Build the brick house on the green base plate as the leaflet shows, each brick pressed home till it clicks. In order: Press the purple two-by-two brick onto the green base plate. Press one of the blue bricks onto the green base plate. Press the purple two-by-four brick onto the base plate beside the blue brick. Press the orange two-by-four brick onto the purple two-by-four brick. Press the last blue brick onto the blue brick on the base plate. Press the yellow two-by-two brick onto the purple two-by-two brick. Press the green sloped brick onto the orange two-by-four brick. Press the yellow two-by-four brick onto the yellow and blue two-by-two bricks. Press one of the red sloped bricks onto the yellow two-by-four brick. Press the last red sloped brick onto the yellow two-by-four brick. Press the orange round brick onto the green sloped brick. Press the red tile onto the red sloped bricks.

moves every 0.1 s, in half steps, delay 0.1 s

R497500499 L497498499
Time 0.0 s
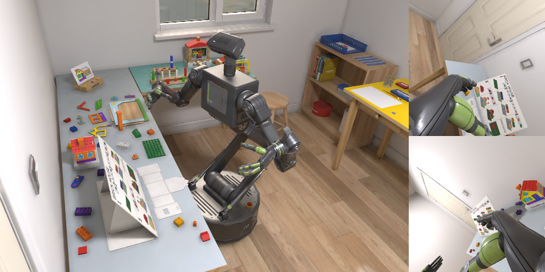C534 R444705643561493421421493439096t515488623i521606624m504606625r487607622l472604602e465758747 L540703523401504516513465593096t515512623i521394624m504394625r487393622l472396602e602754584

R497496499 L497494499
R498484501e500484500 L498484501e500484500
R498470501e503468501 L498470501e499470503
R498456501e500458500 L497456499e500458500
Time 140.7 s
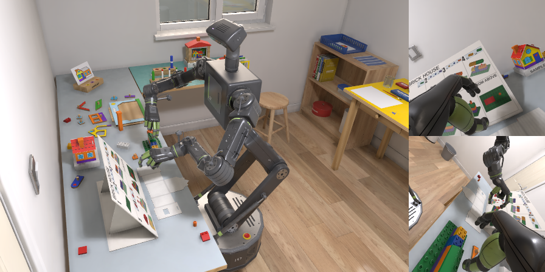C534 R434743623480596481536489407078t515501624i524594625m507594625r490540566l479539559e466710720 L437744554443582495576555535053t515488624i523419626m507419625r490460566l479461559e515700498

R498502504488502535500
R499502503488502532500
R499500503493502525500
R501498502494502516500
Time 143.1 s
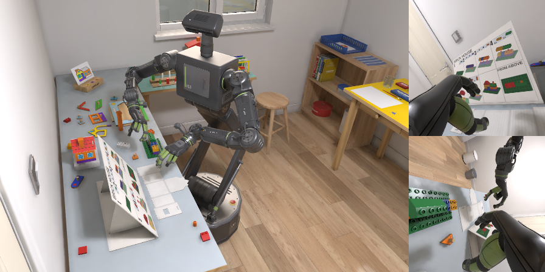C534 R413743612475582448583491445078t515501624i524594625m507594625r490540566l479539559e389708721 L457743557456582463542555572053t515488624i523419626m507419625r490460566l479461559e553700555

B501457563
B501463555
B500469546
B500476536
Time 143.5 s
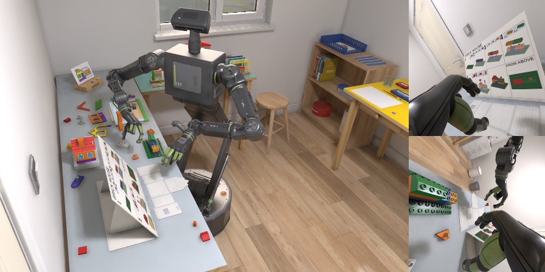C534 R410743607483582445591491459078t515501624i524594625m507594625r490540566l479539559e371708712 L461743559463582457531555578053t515488624i523419626m507419625r490460566l479461559e557700571

L504500499 B500483525
B500491514
hold
hold
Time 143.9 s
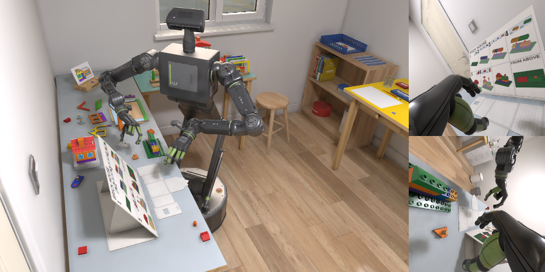C534 R408743604487582444593491465078t515501624i524594625m507594625r490540566l479539559e361708705 L463744560466582454525555580053t515488624i523419626m507419625r490460566l479461559e558700580

hold
hold
hold
hold
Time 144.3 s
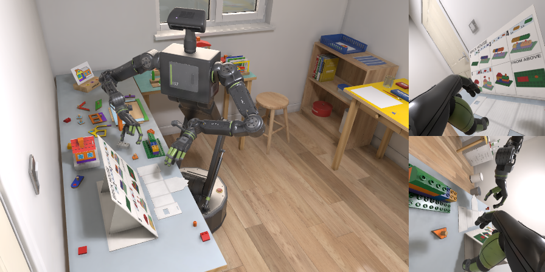C534 R409743604487582444593491465078t515501624i524594625m507594625r490540566l479539559e362708706 L464744560466582454525555580053t515488624i523419626m507419625r490460566l479461559e558700580

hold
hold
R494494495501506497500t500505500i500494500m500495500
R484488487503514493500i500493500m500489500
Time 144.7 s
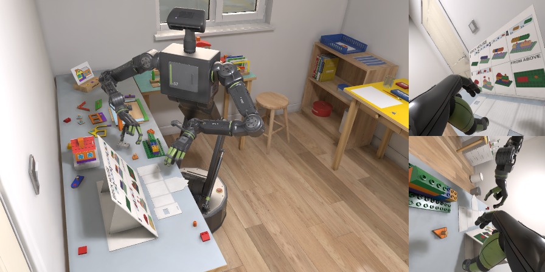C534 R408743604487582444593490463076t515502624i524592625m507593625r490540566l479539559e361708706 L464744560466582454525555580053t515488624i523419626m507419625r490460566l479461559e558700580

R469482480506524491500t500505500i500493500m500495500
R457478476506532491500t500505500i500495500m500495500
R444476478505538494500t500505500
R434476490506538498500t500508500i499495500m500495500r500500499
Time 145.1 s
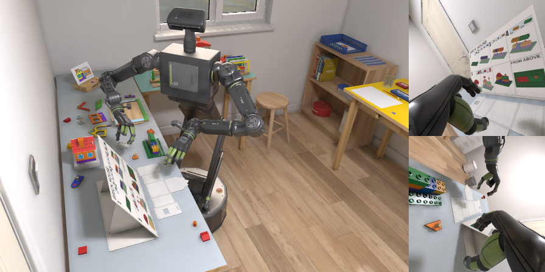C534 R401740600482585450584487447062t515508624i524585625m507585625r490540566l479539559e362709704 L464744560466582454525555580053t515488624i523419626m507419625r490460566l479461559e558700580

R425476511504538502500t500502500i500499500m500499500r500500501
R417480531501538502500r500500501e494462551
R414486548502536499500e495446567
R412490559505534494500e499438572
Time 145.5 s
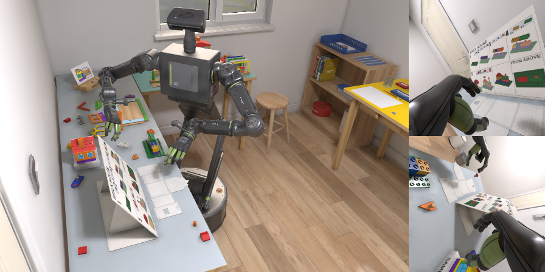C534 R380736605468586461563488423057t515511624i524583625m507583625r490540566l479539559e360700714 L464744560466582454525555580053t515488624i523419626m507419625r490460566l479461559e558700580

R411496562509532489500e511458565
R411502562511532488500
R407512559513532484500
R406522553513530481500
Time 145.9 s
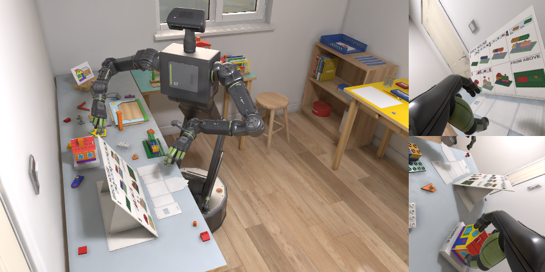C534 R361737619470592475541489410057t515511624i524583625m507583625r490540566l479539559e364696726 L464744560466582454525555580053t515488624i523419626m507419625r490460566l479461559e558700580

R403532539512528479500
R402540524514524478500
R404550506516520477500
R411556494516516474500
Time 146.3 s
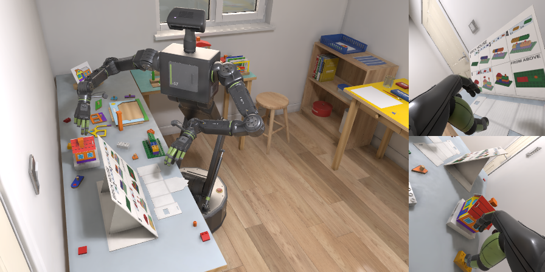C534 R343744625481597488525492403057t515511624i524583625m507583625r490540566l479539559e365696727 L464744561466582454525555580053t515488624i523419626m507419625r490460566l479461559e558700580

R428556491515514475500
R447552493512512479500
R471542496508508487500
R489528498503504493500
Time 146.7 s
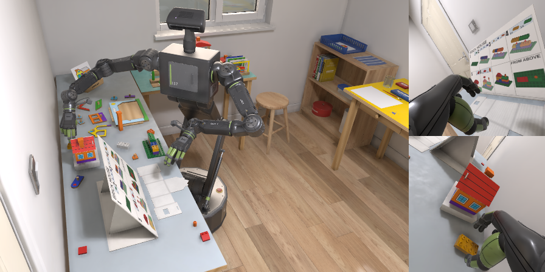C534 R329758624499600499514499401057t515511624i524583625m507583625r490540566l479539559e357695713 L463744560466582454525555580053t515488624i523419626m507419625r490460566l479461559e558700580

R497512499502502499500
hold
hold
hold
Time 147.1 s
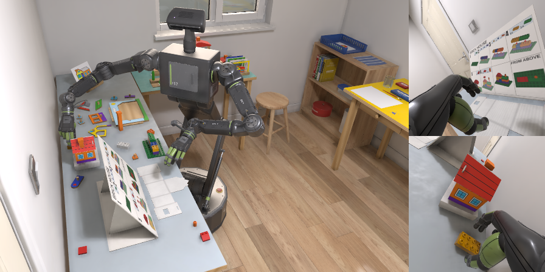C534 R328760624500600500513500401057t515511624i524583625m507583625r490540566l479539559e358697711 L464744560466582454525555580053t515488624i523419626m507419625r490460566l479461559e558700580

hold
R501508502t500505500i500494500m500495500
R500520500
R500528500501500502500t500505500i500495500m500495500
R500526500t500504500i500495500m500496500
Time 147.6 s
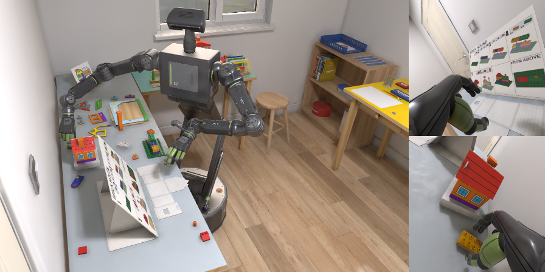C534 R328763624500600500513500401049t515515624i524578625m507579625r490540566l479539559e358698711 L464744560466582454525555580053t515488624i523419626m507419625r490460566l479461559e558700580

R500518500t500504500m500495500
R500510500t500504500i500496500m500496500
Rt500504500i500496500m500496500
Rt500504500i500496500m500496500
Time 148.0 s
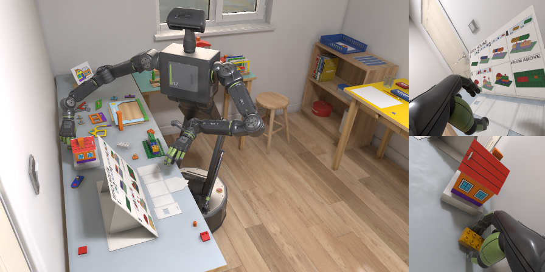C534 R327767624499600501513501401039t515519624i524573625m507573625r490540566l479539559e359701709 L464744560466582454525555580053t515488624i523419626m507419625r490460566l479461559e558700580

Rt500504500i500496500m500496500
Rt500504500i500496500m500496500
Rt500504500i500496500m500496500
Rt499500500i500496500m500496500
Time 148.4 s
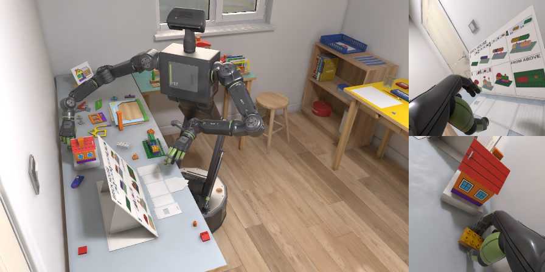C534 R327767624499600501513501401030t515524625i524568625m507568625r490540566l479539559e359702709 L464744560466582454525555580053t515488624i523419626m507419625r490460566l479461559e558700580

Rt500504499i499499500m500499500
Rt501512497i499497499m500497498r500500498l500500498
Rt502520495i499494498m499494497r500500497l501500497
Rt502520495i499491498m499491497r500500497
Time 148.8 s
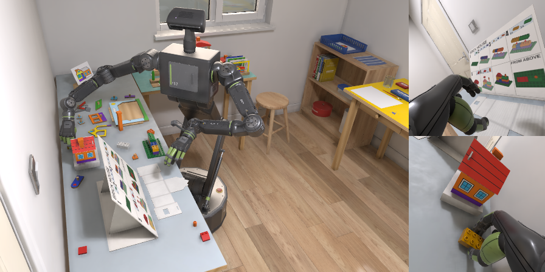C534 R327767624499600501513501401027t515526624i524568625m506568625r490540565l479539558e359701709 L464744560466582454525555580053t515488624i523419626m507419625r490460566l479461559e558700580

R503494501i499490497r500500497l501501497
R506478501498498501500r500500497
R508458502495496503500r500500497l500500498
R517434500491492511500m500491497r500500497l500500498
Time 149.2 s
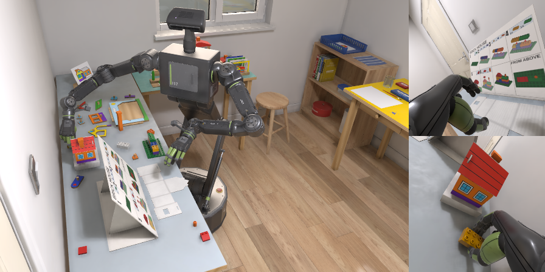C534 R328764623498600500514500401026t515526624i524567625m506567625r490540561l479540555e359701710 L463744560466582454525555580053t515488624i523419626m507419625r490460566l479461559e558700580

R532422500484486519500
R547424497478480520500t501519495r500501497l500501498
R554438494478478520500
R560444492477478519500
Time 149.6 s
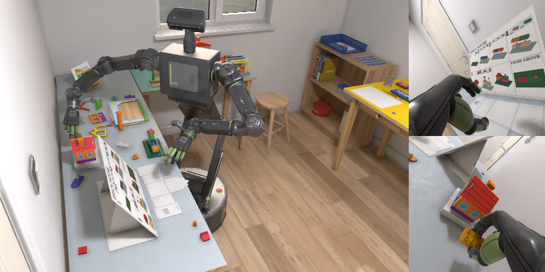C534 R336748622485597484528489405026t515526624i524567625m506567625r490541558l479540552e360691721 L464744560466582454525555580053t515488624i523419626m507419625r490460566l479461559e558700580

R568446489477478516500r500501499l500501499
R573448483476476514500
R576452476476476512500
R579456470478474510500r499501499e509516503
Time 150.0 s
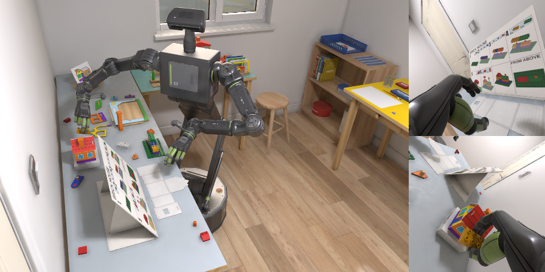C534 R351737617479591464546477414026t515526624i524567625m506567625r490541557l478541551e365698727 L464744560466582454525555580053t515488624i523419626m507419625r490460566l479461559e558700580

R580460461479470508500e495504489
R581466451487468502500e474488467
R582468446497468495500
R577472449501468494500
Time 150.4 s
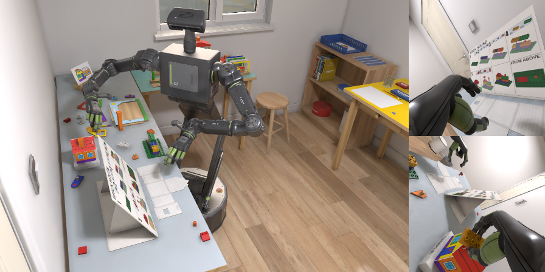C534 R368729607487586451564470429026t515526624i524567625m506567625r490542556l478541551e361695720 L464744561466582454525555580053t515488624i523419626m507419625r490460566l479461559e558701580

R570480456504470495500e470488436
R573484461505472497500e488528433
R587484461504468499500e498552421
R599488468507466503500e503554417
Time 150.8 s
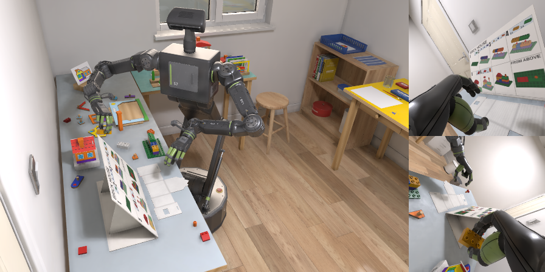C534 R382726599498588452576470442026t515526624i524567625m506567625r490542556l478541551e357695710 L464744560466582454525555580053t515488624i523419626m507419625r490460566l479461559e558700580

R603492477506466505500
R605496490507466507500
R604502506507466507500
R599510516510468508500
